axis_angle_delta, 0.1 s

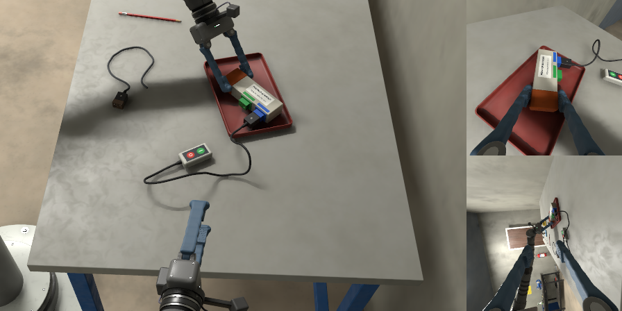R 471 -463 161, 55 82 -16, 0 -19 -98, 52. L 745 -70 33, 19 -70 -69, -96 -28 2, 55. Camera 254 -915 1056, 30 50 -81, 90 -43 7

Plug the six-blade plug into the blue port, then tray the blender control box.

left position: 0.0 0.0 0.0; gripper: 7.4
